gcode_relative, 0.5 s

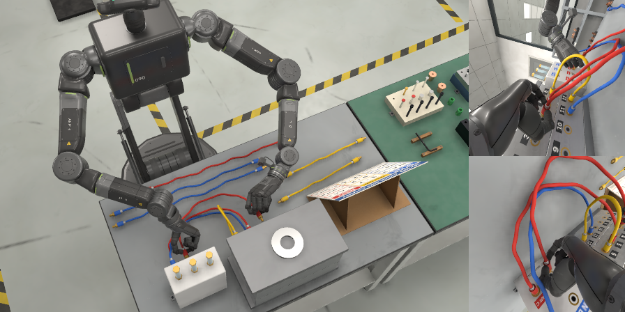R 630 -116 61, 71 -35 -61, -1 87 -50, 4, tips 19 33 106, 20 59 108, 6 45 62, -10 43 56, -22 42 51. L 627 150 130, 71 -40 -58, -1 82 -57, 4, tips 17 -33 106, 18 -59 108, 7 -45 62, -10 -43 56, -22 -42 51. Base. Camera 1213 -183 1745, -45 19 -87, 41 91 -1

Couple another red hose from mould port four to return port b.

T1 G91 G1 X8.0 Y0.6 Z-0.3 A0.0 B1.5 C0.2 S0.0
T2 G91 G1 X8.5 Y-1.1 Z-0.1 A-0.2 B1.1 C-1.5 S0.0
